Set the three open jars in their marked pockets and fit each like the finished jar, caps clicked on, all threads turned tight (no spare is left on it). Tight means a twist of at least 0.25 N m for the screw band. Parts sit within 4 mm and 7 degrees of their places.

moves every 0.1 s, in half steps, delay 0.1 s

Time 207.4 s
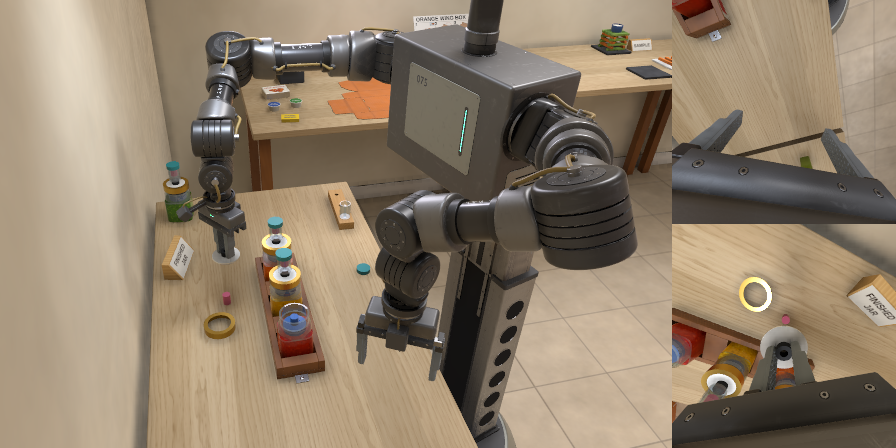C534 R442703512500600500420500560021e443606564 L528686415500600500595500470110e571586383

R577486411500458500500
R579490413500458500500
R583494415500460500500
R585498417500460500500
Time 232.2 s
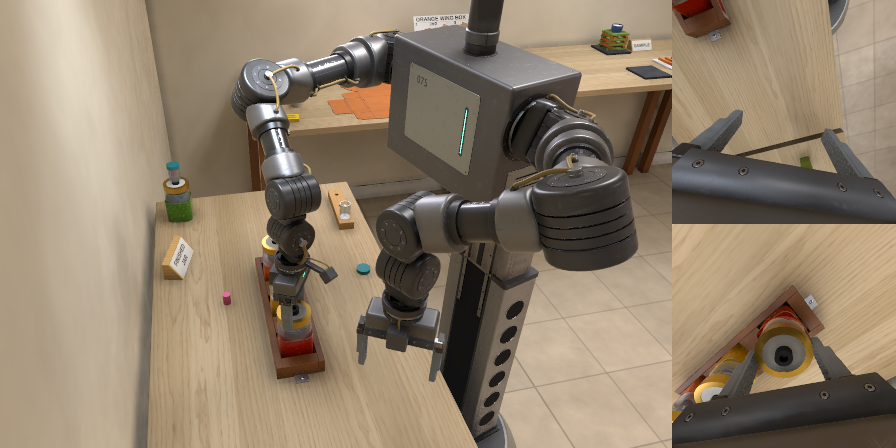C534 R480713475500600500457500410071e464608522 L528686415500600500595500470110e571587383

R500500502500618500500
R500500500500618498500
R500500500498620498500
R500500500498618500500
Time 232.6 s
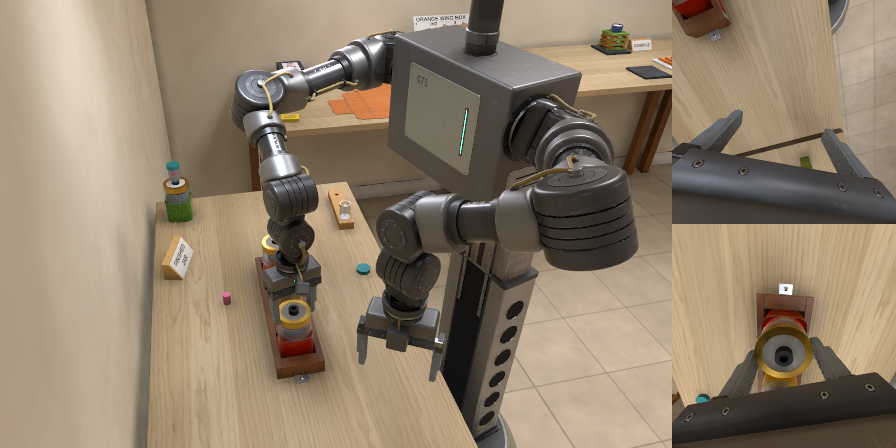C534 R481713475500600500405500468071e462614525 L528686415500600500595500470110e571586383

R500500500500618500500
R498500500500618500500
R498500500500618500500e500510502
R498500500500618500504
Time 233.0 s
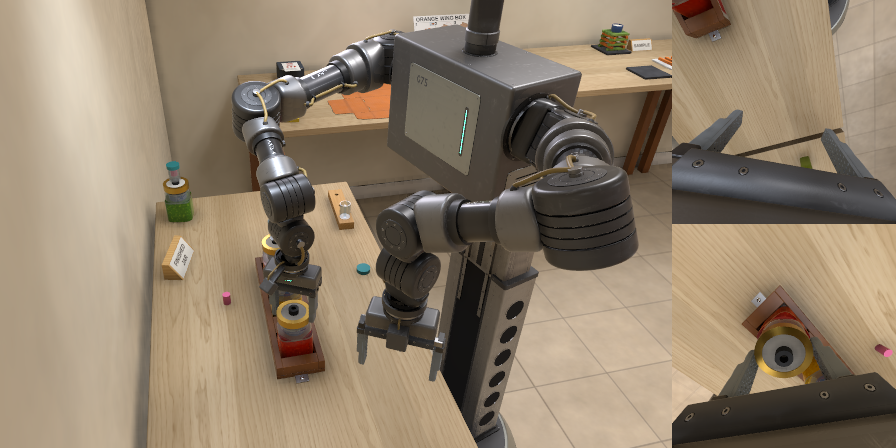C534 R481713475500600500412500547071e461620526 L529686415500600500595500470110e571586383

R498500500500618500500e500496500
R500500500500618500500e500502500
R498500500500620500500e500492500
R500500502500618500500e500500500
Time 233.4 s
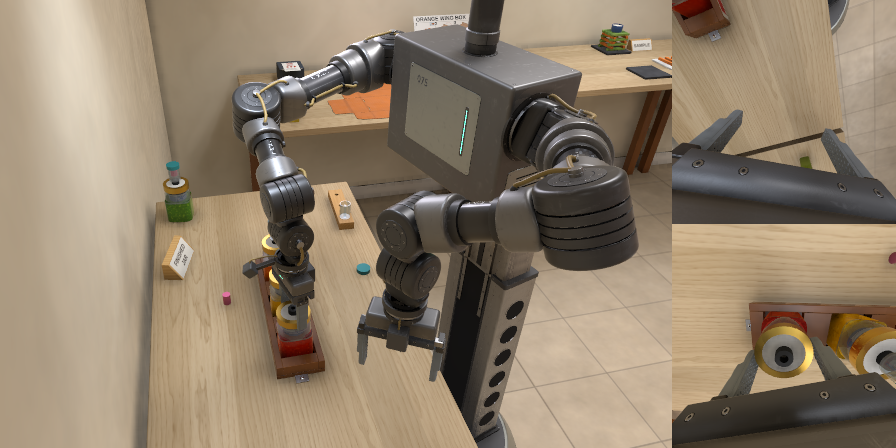C534 R481713475500600500472500596071e461620526 L528686415500600500595500470110e571586383

R500500502498618500500e498494500
R500500502498618500500e498498500
R498500500500618500500e500496500
R498500500500620500500e500504502
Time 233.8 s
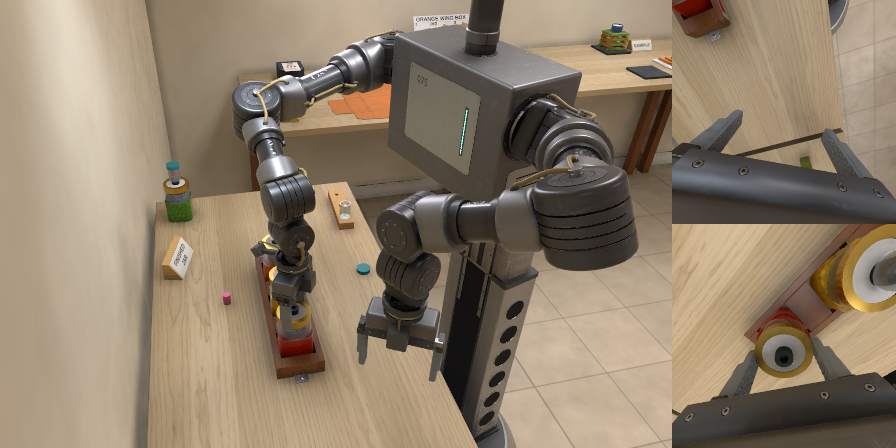C534 R481713475500600500550500587071e461619526 L528686415500600500595500470110e571586383

R498500502500620500500e500502500
R498498502500618500500e498500504
R498498502500612500500e500494498
R498498502500574500500
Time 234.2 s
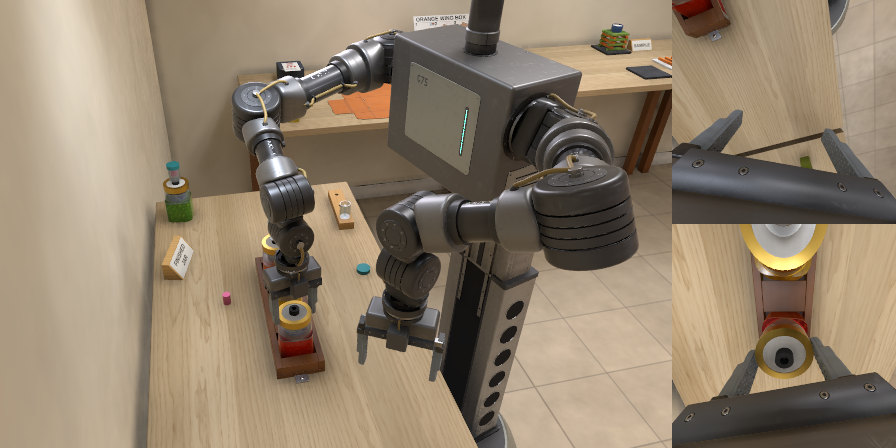C534 R481713475500600500596500528072e461619526 L529686415500600500595500470110e571587383

R498498498500538500490
R498500498498512500490
R496500498498504502490
hold
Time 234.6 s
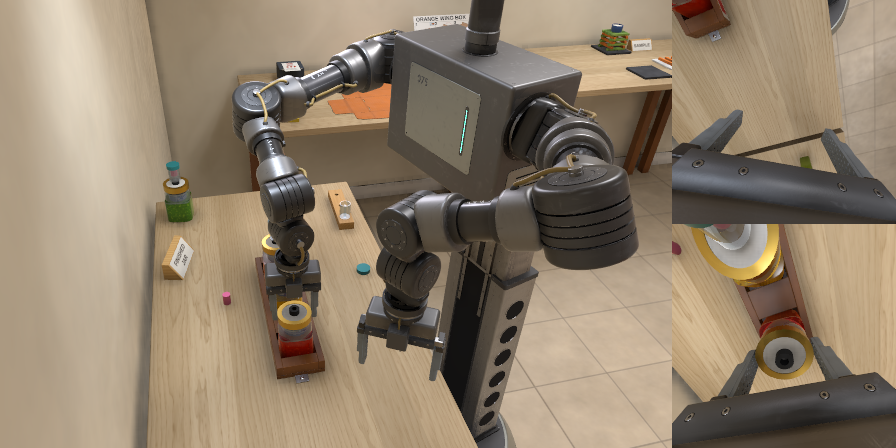C534 R481713475500600500599500513072e461619527 L529686415500600500595500470110e571586383

hold
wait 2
R496500498500548500500e500496500
R496500498500594500500e500500500
R496500498500622500500
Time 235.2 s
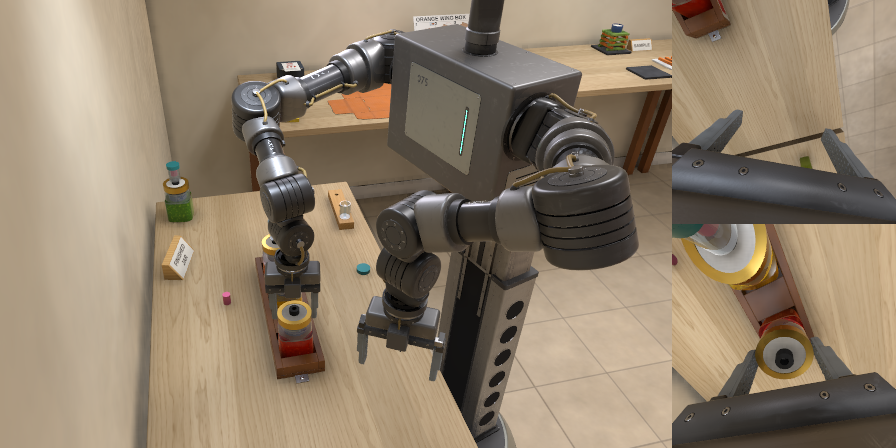C534 R481713476500600500599500486072e461619527 L529686415500600500595500470110e571587383

R496500494498620502500
R491500484496586502500
R488504486500540502494
hold
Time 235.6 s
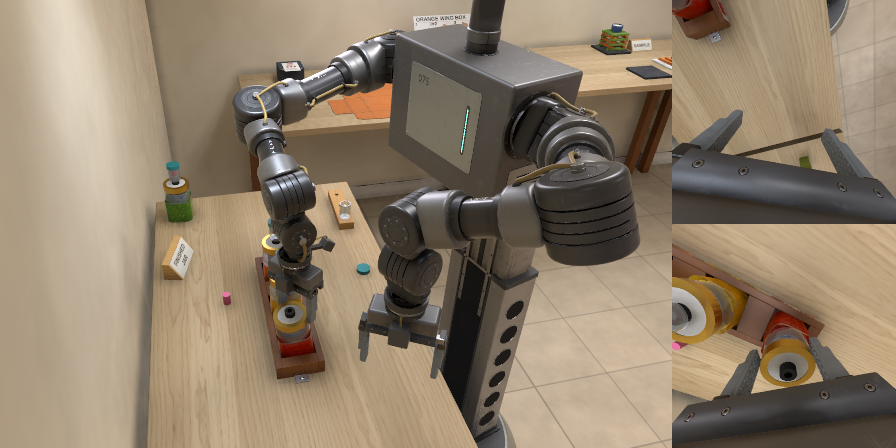C534 R482712476501600500578500438068e461623528 L529686416500600500595500470110e571586383

hold
hold
R488508496498504502507
hold
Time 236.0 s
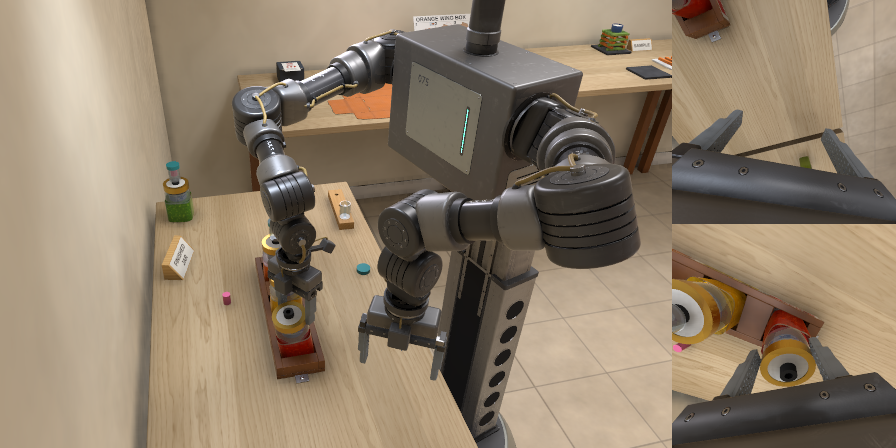C534 R482712475500600500577500437068e461623527 L529686416500600500595500470110e571587383

R490508496
hold
hold
R492508496500504500518
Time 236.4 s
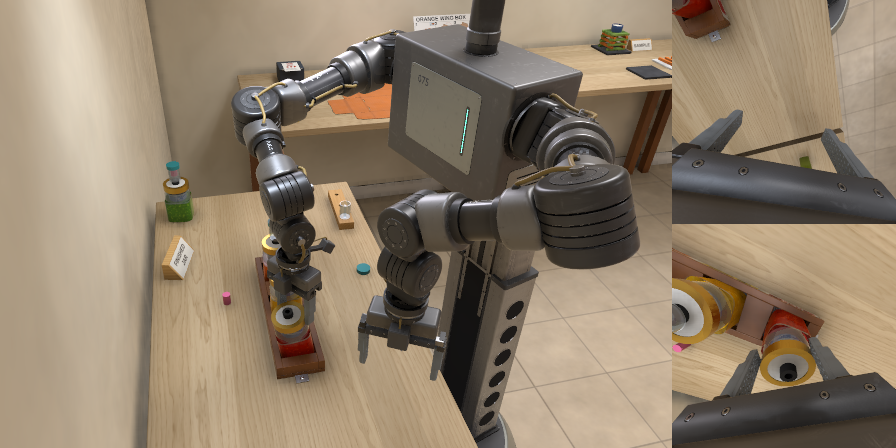C534 R482712475500600500577500436068e460623528 L529686415500600500595500470110e571587383

hold
hold
hold
R502480504e498470494
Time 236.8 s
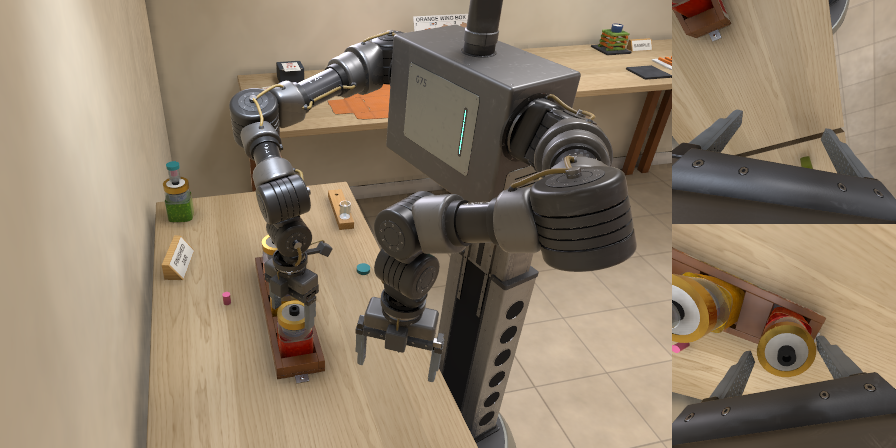C534 R480713474500600500576499435086e461623528 L528686415500600500595500470110e570587383

R500448506e492438498
R485424522500498502524e480414513
R470422549e464414545
R453432576e453424572
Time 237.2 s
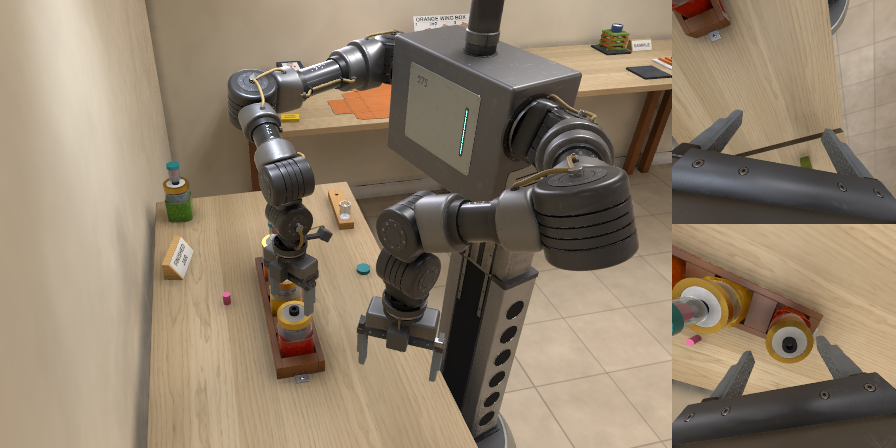C534 R478701479499600500577500436096e457609531 L529686415500600500595500470110e571587383

R445442592e451442590
R441456598e457442595
R439460600e463442601
R439464598
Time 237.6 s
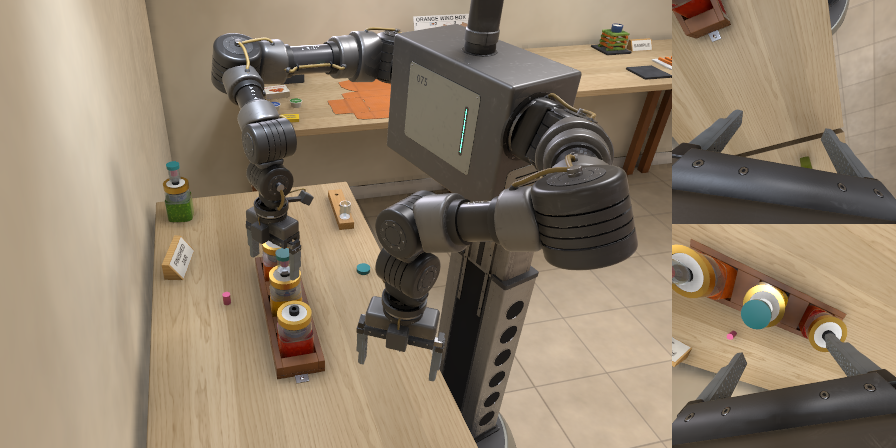C534 R467691497499600499576500436110e448597549 L528686415500600500595500470110e571586383

R439474600
R438486602
R436492606
R436496606e488492612
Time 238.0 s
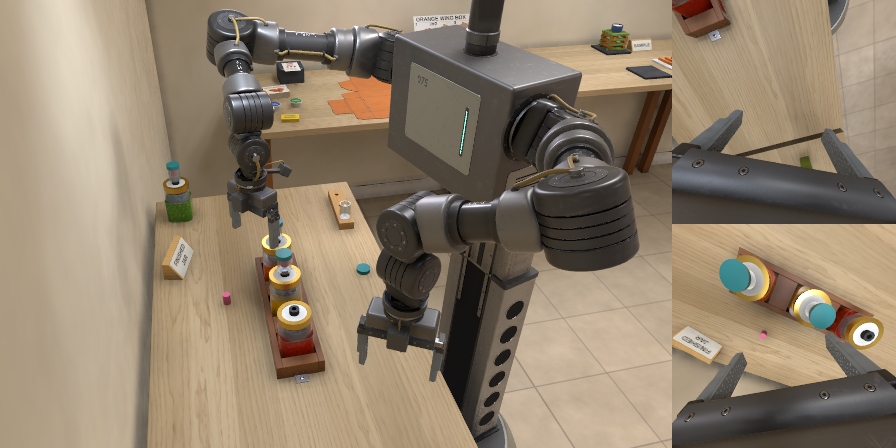C534 R454687517500600499577500436110e443594572 L529686415500600500595500470110e571587383

R436498604e496488604
R436498602e502494602
R438498602e506500602
R443496592
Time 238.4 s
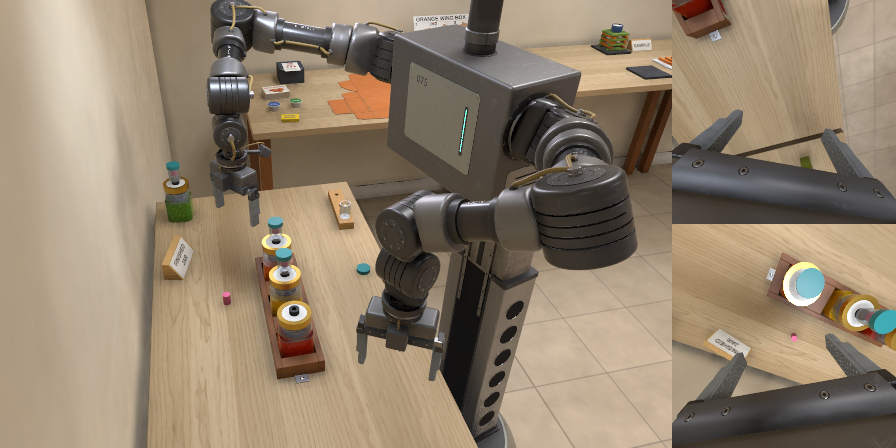C534 R442687537500600499577500436110e443593593 L528686415500600500595500470110e571587383

R451496578
R466500555
hold
R496498504
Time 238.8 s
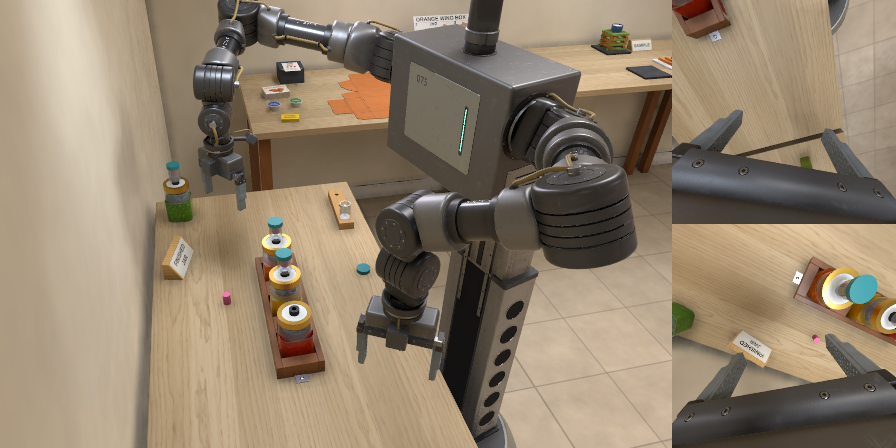C534 R435687549500600499577500436110e444593604 L528686416500600500595500470110e571586383

hold
hold
hold
B499500495
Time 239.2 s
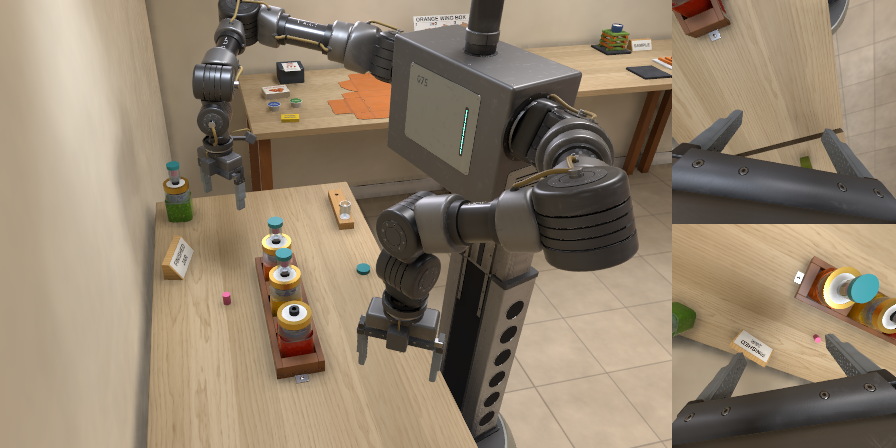C534 R435686549500600500577500436110e444593604 L528686415500600500595500470110e571586383

B497500486
B494500476
R502500504 B492500467
R502500506500502500500 L500498504 B490500459
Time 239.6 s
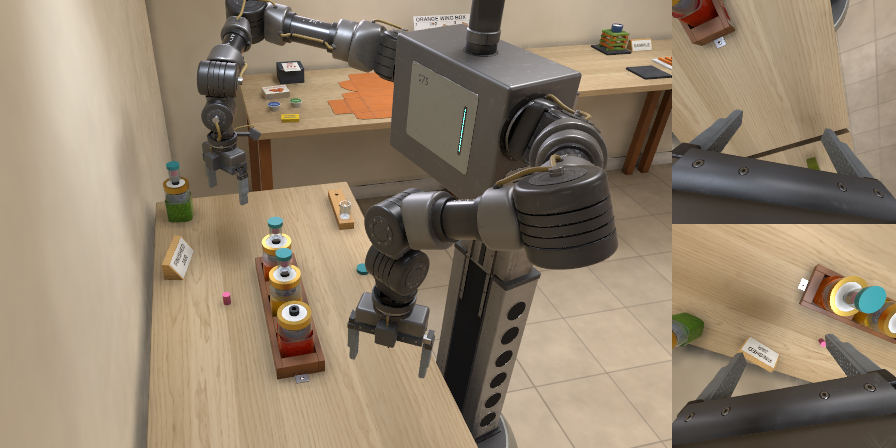C534 R438686559500600500572500431110e451593614 L522686420500600500593500464110e563586385

L500498504 B488500451
B486501443
L500500502 B485501436
R502500502 B484501430
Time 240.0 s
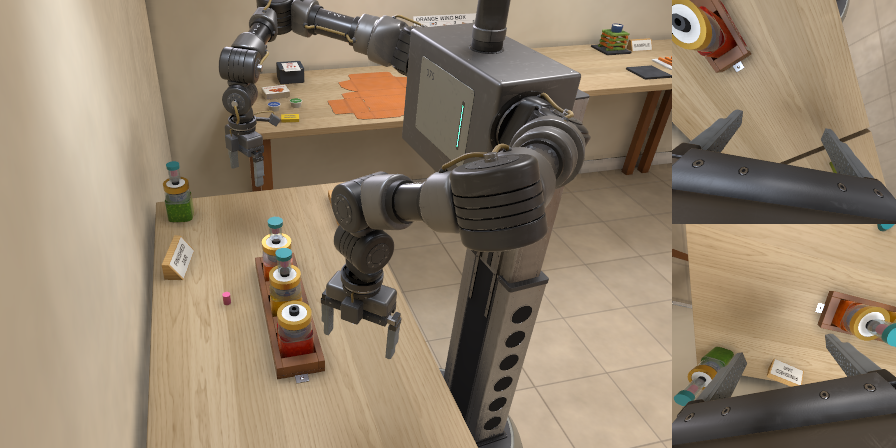C534 R449687586500600500559500419110e471593637 L509686434500600500586500449110e543586393

L500498502 B483501425
B482501421
R502498502 B481502418
B481502416
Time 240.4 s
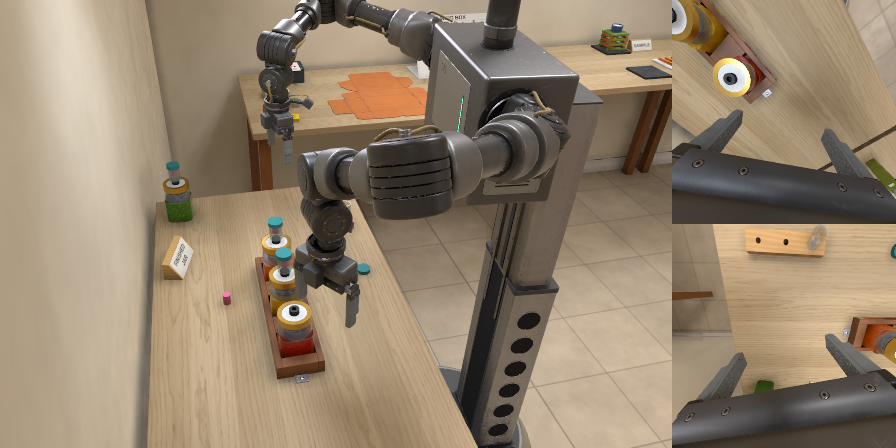C534 R471687618500600500539500408110e504593663 L495686457500600500572500431110e518586410

L502500500 B481502416
B481502418
B482502420
B483502425
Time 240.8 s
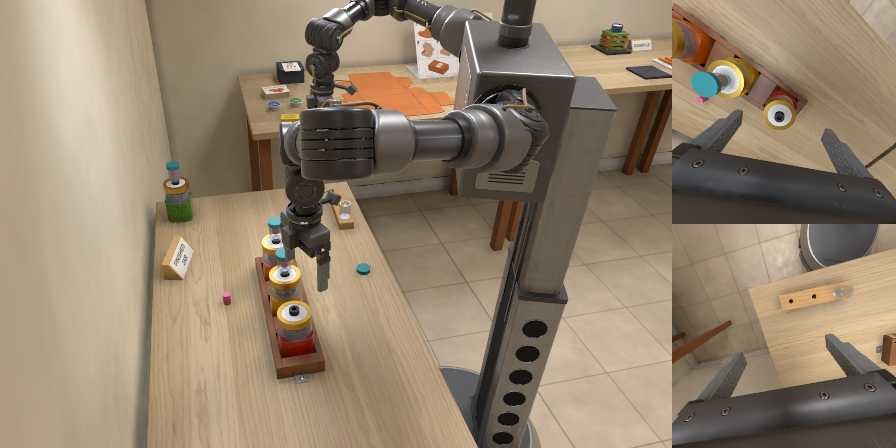C534 R502687646500600500516500401110e545593682 L486686484500600500553500415110e497586432

B484502429
B485501433
L500500498 B487501442
R498500498 B489501450
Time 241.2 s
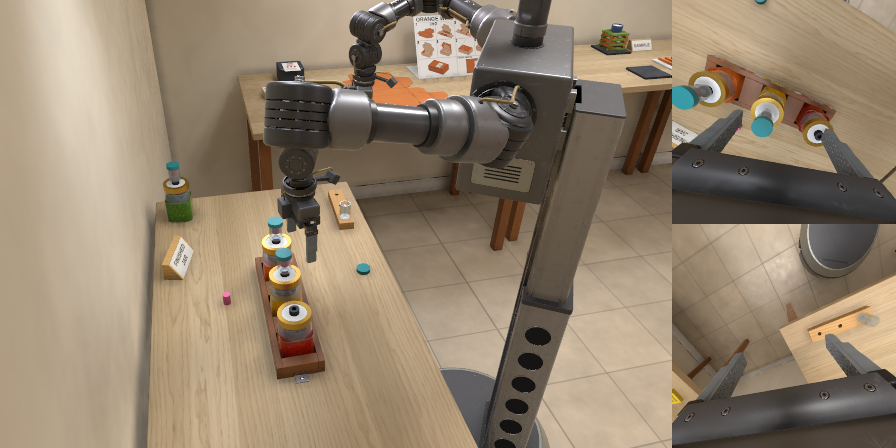C534 R530686663500600500497500400110e579593689 L484686506500600500536500407110e485586453

B491501456
L498500496 B493501464
R498500498 B495501474
R498500498 B497501485
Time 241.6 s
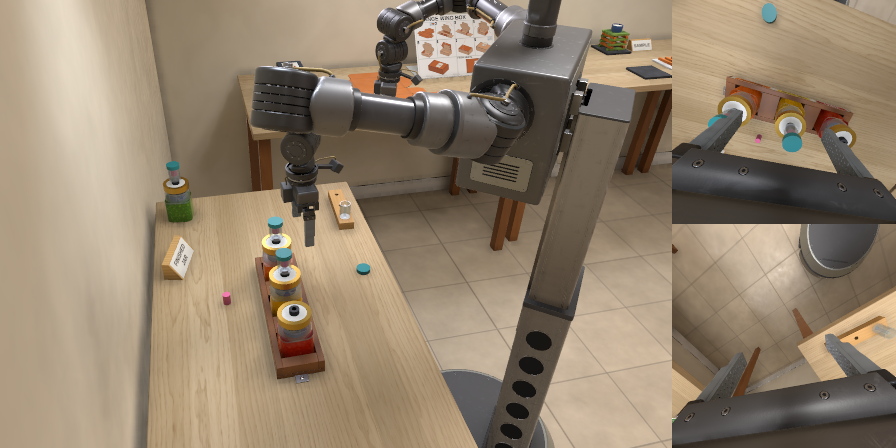C534 R546687669500600500486500401110e598593690 L485686518500600500527500404110e480586465

R496500496 L500502496
hold
hold
hold
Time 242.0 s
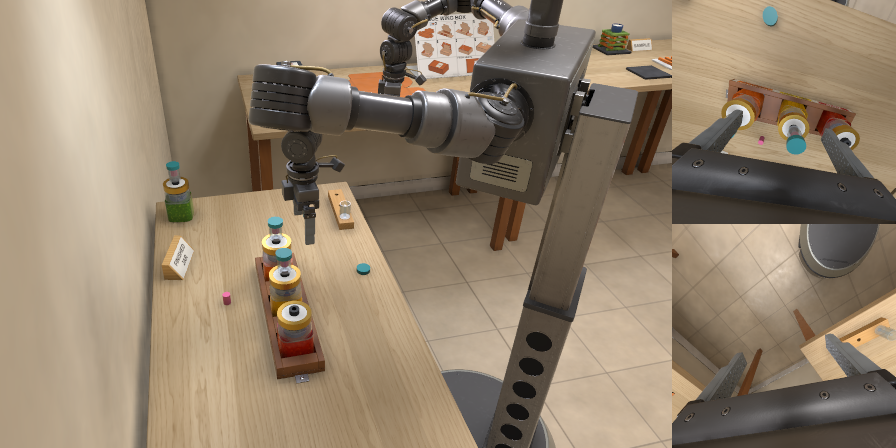C534 R547687669500600500486500401110e599593690 L484686518500600500526500403110e480587465

R502500502
L502498502
hold
hold
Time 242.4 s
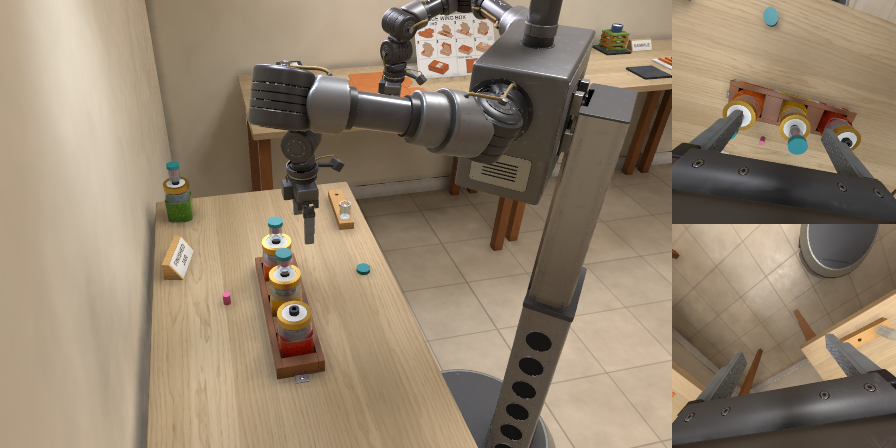C534 R548687669500600500485500401110e599593690 L485686519500600500525500403110e480587466

hold
hold
hold
L511508528500498500500
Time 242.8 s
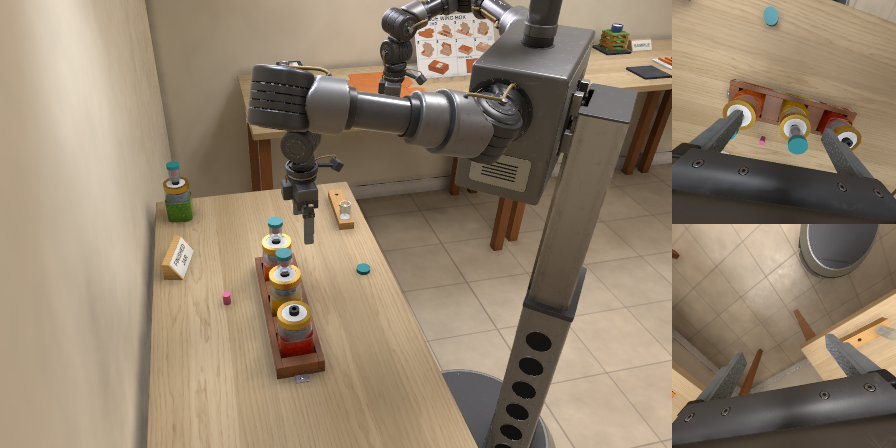C534 R547687669500600500485500401110e599593690 L484686519500600500525500403110e480587466

L520518559500498500460
L527526587500496500460
L529530599500496500460
L532532603500496500460
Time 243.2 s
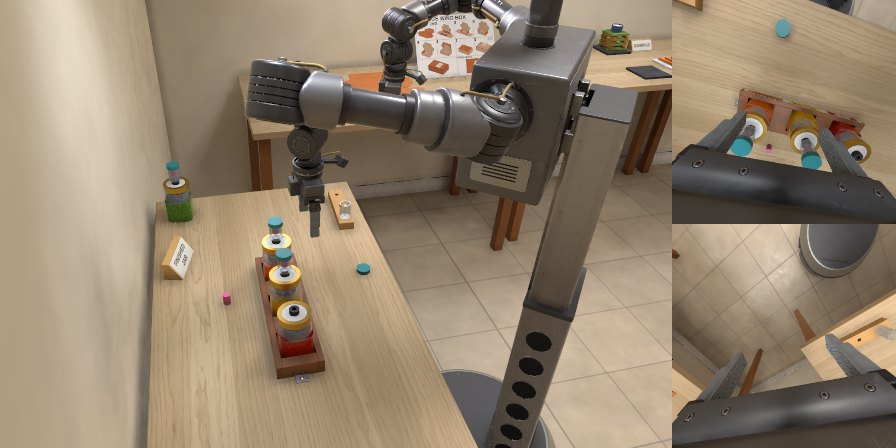C534 R547687669500600500485500401110e599593690 L489691533500600500528500404086e477590482

L534532603500496500500e500524620
L534530603500494500500e506522616
L534530603502494500500e514522613
L535532601e518530605
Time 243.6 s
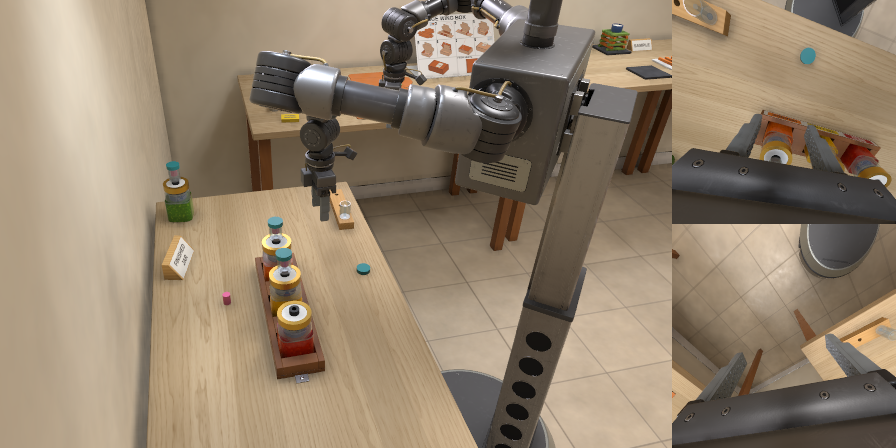C534 R548687669500600500485500401110e599593690 L495697554500600500531500405060e477594506

L533532601500496500500
L532532603500496500500
L532532603502494500500
L534530603502494502500
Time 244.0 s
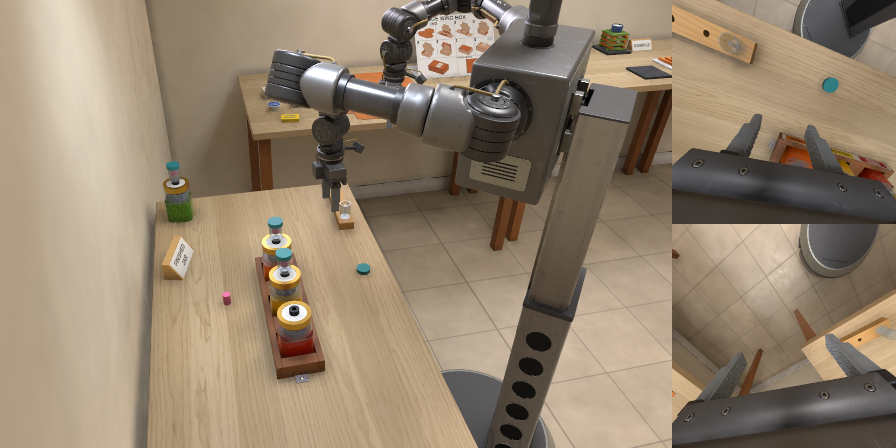C534 R547687669500600500485500401110e599593690 L502704574500600499534499406060e483601526

L533530601
L535532601500496500500
L531530599502496500500
L527526585502496500500
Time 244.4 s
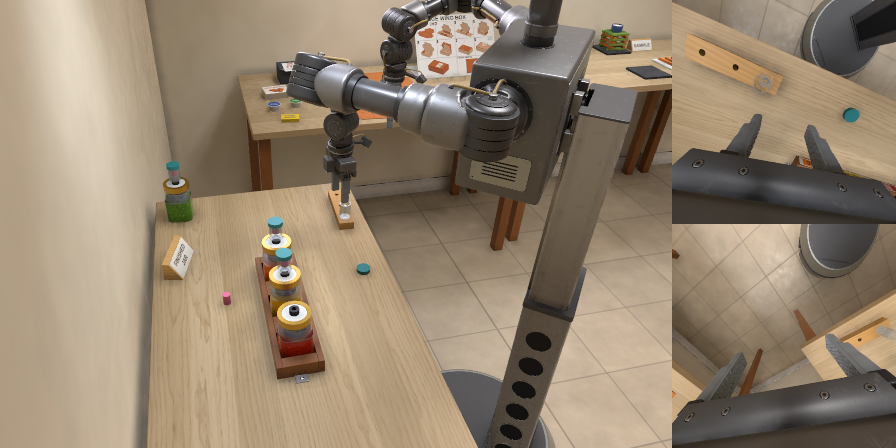C534 R548687669500600500485500401110e599593690 L508710594500600499537499407060e493608544

L520518565
L511510534
L504504512
hold
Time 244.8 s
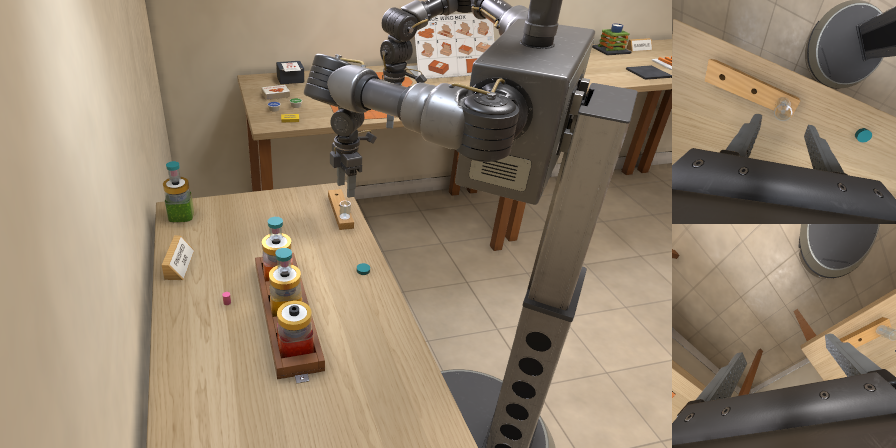C534 R548687669500600500485500401110e599593690 L511712603500600500538500407060e499611551

hold
L500500498500498500500
hold
hold
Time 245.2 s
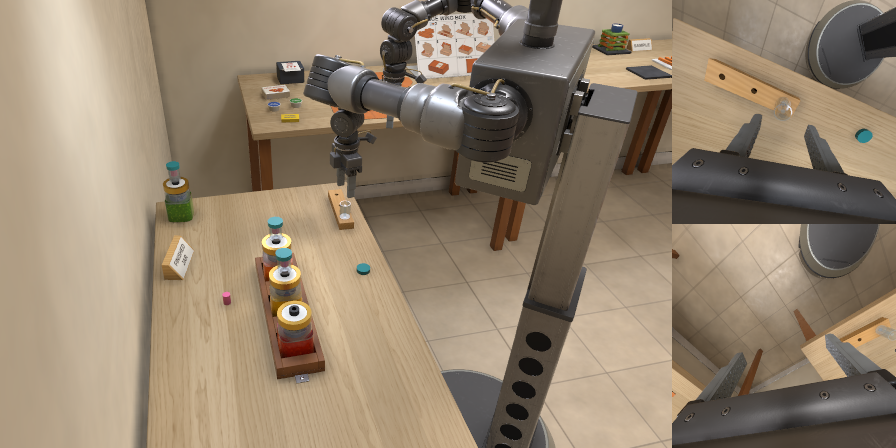C534 R547687669500600500485500401110e599593690 L511712603500600500539500408060e499612551

hold
L498526500500496500500
L498554502500494500500
L498578502500494500500
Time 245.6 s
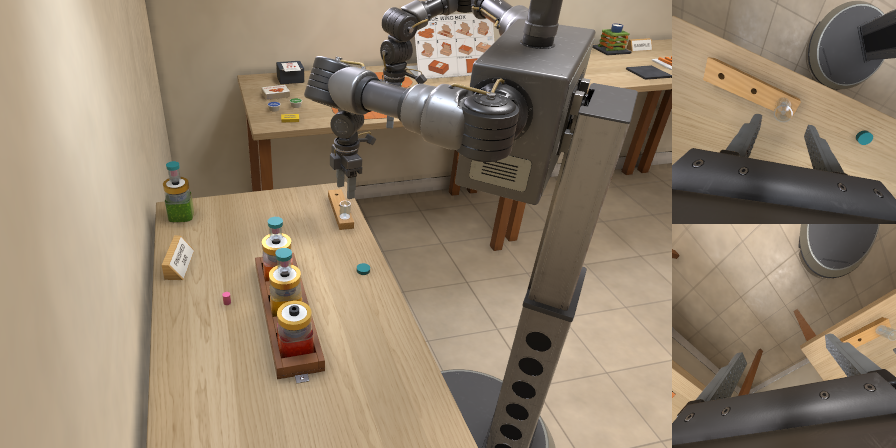C534 R548687669500600500485500401110e599593690 L511717603500600500541500409060e500615552

L500578504
L500564500
L502544500500500502468
L500522498500504502500
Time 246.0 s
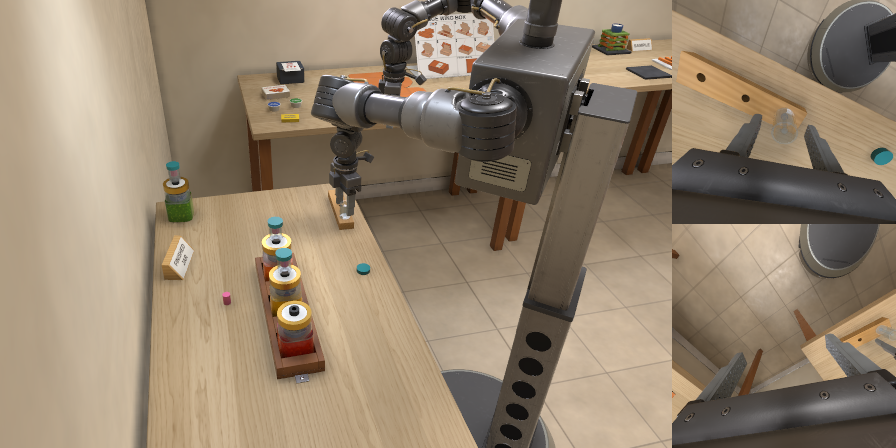C534 R547687669500600500485500401110e599593690 L511730603500600499542500409060e504625554

L500508500502508500500
hold
hold
L500500498500500500495
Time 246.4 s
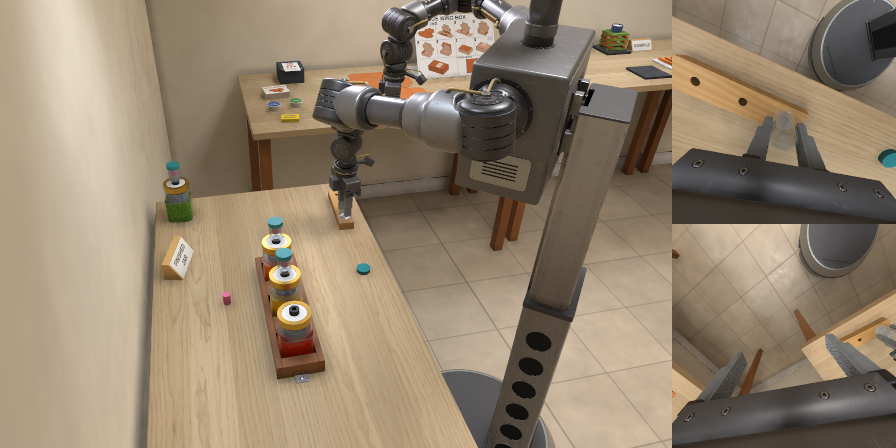C534 R547687669500600500485500401110e599593690 L511731603500600500539500408031e504625554

hold
hold
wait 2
L500464500
L500430496
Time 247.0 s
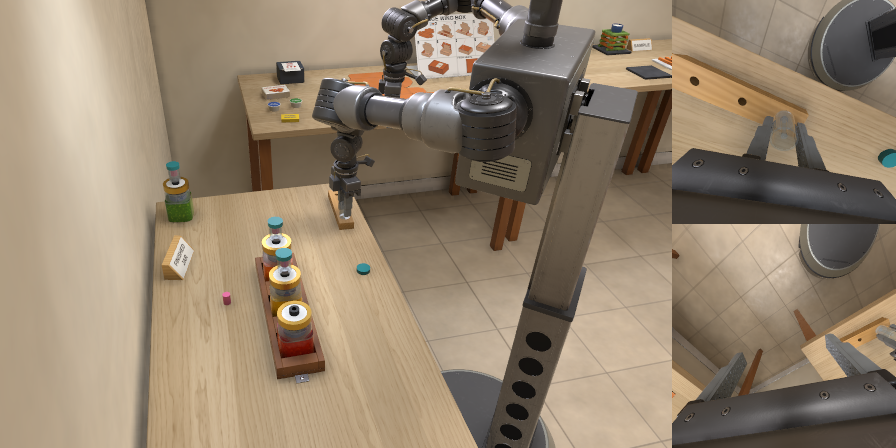C534 R547687669500600500485500401110e599593690 L511731603500600500539500408031e503624553

L493406474500496500500
L488412444498492500500
L479430415500486500500
L476452395500484498500
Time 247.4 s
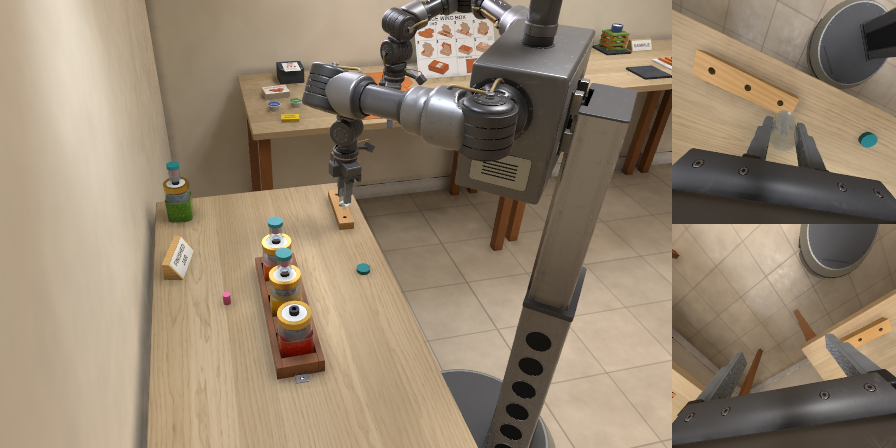C534 R548687669500600500485500401110e599593690 L509714597499600500542501409031e493611544

L472464383500482498500
L472466383498482498500
L472468383498480500500
L472468383498480500500e460466395
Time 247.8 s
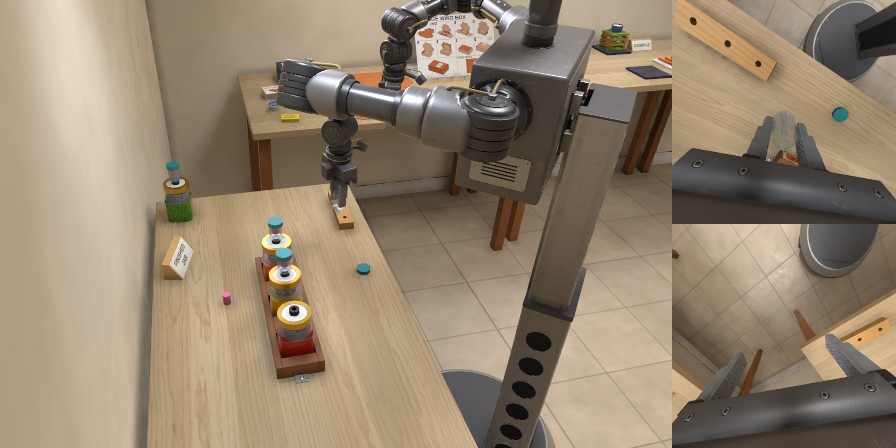C534 R547687669500600500485500401110e599593690 L504706574500600501552501415031e482605523

L474468383498480500500
L472466383498482500500
L472468383500482500500
L472468385500482500500
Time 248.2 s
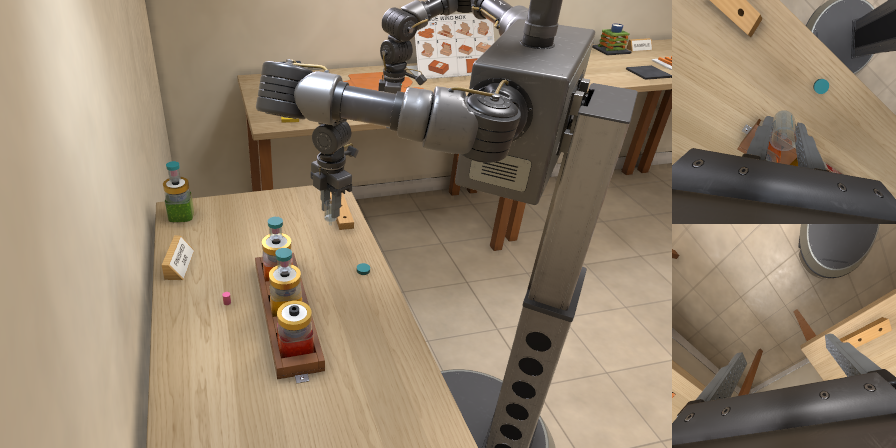C534 R548687669500600500485500401110e599593690 L499700552499600500563501422031e476599501

L472468383500480498500
L474468385498482498500e504472374
L474468383498482500500e514472372
L474468383498482500500e523476367
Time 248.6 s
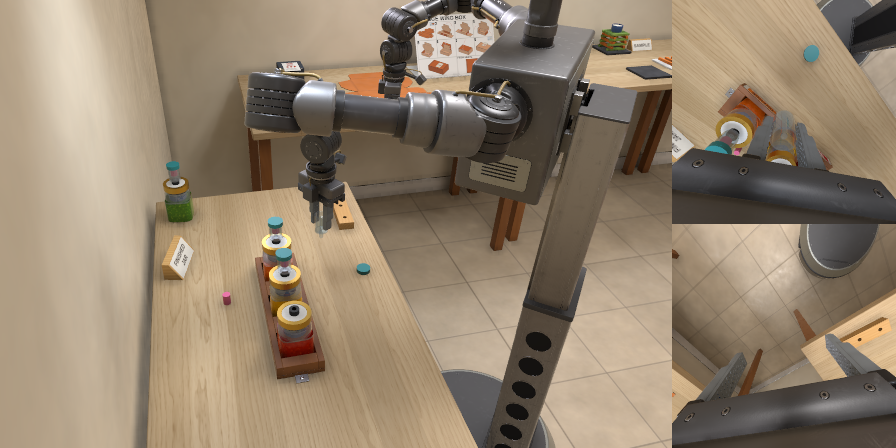C534 R547687669500600500485500401110e599593690 L493694529500600500572500431031e476594475

L472470383500480500500e535486365
L472474383500480500500
L472488383500482500500
L472496381498482500500
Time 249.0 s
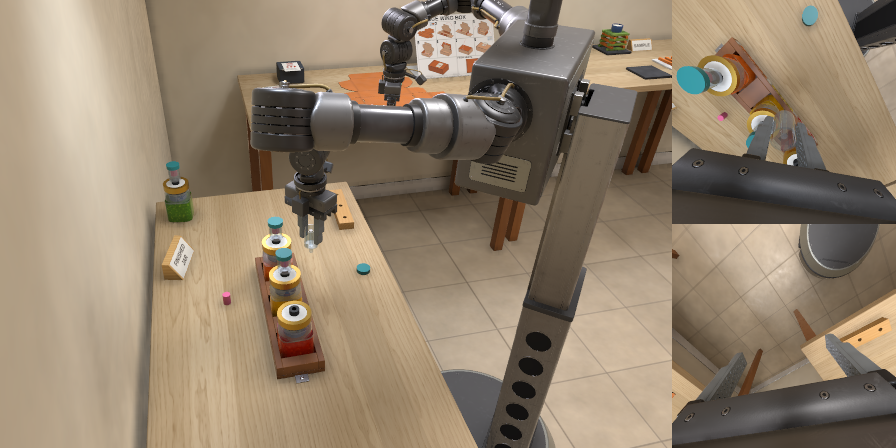C534 R547687669500600500485500401110e599593690 L488688506500600501581501441031e485593448

L470506381498480500500
L472510385498480500500e566526392
L475510401500484500500e561524414
L483508421498488500500
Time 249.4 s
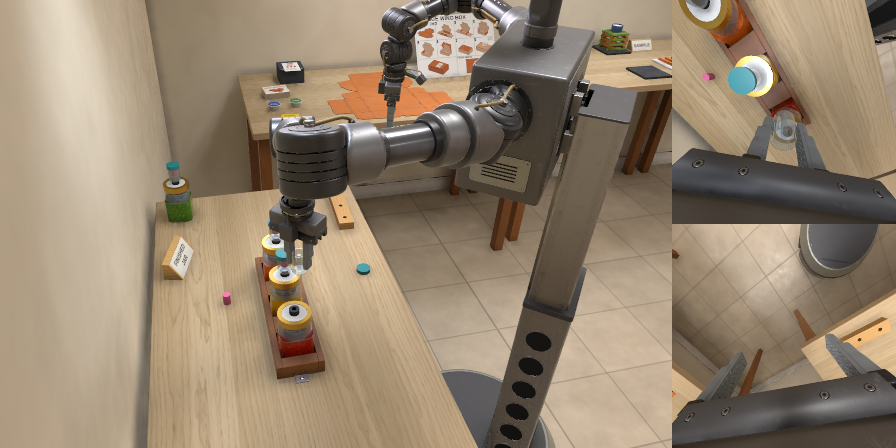C534 R547687669500600500485500401110e599593690 L482689483500600500588500452031e498598426

L490506456
hold
hold
L500498502
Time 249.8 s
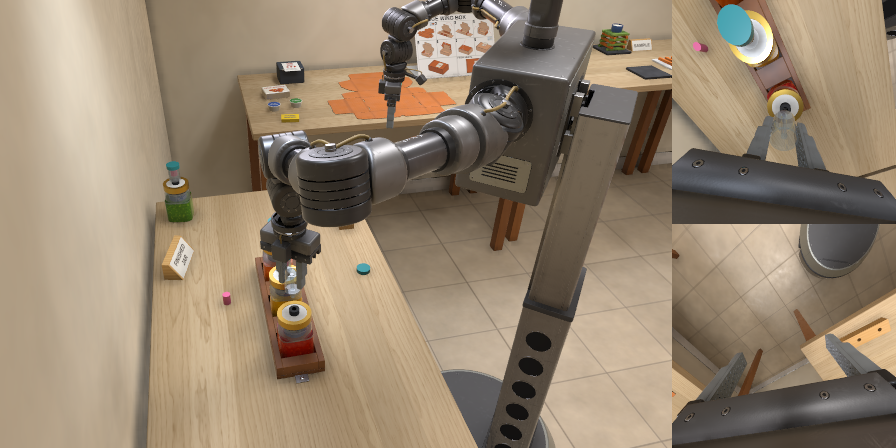C534 R547686669500600500485500401110e599593690 L480690475500600500590500456031e501600423

hold
L502510498
L504530496
L504542496
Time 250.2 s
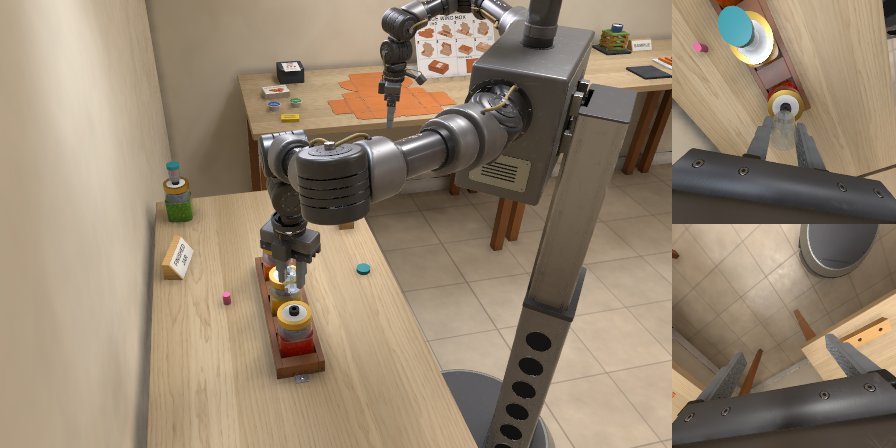C534 R548686669500600500485500401110e599593690 L481691475500600500590500456031e500601423

L502536498
L500526500502500502500
L500524500
L502526498e498516502
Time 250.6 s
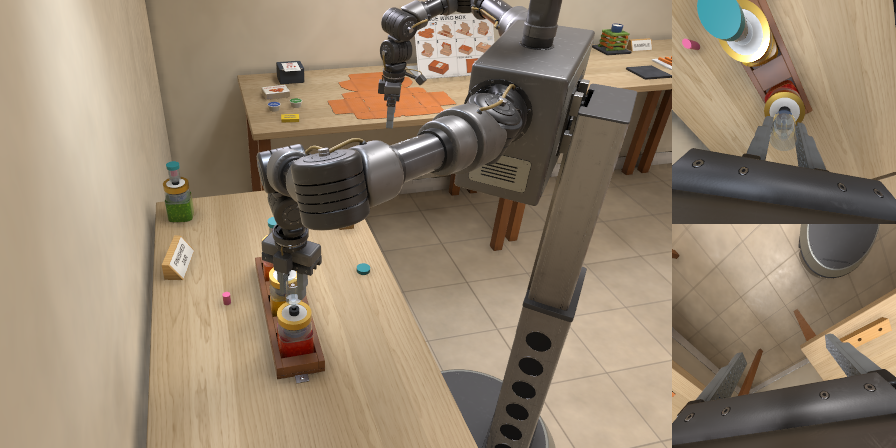C534 R547687669500600500485500401110e599593690 L481698474500600500590500456031e500603423

L500530500e498522500
L498522500
hold
hold
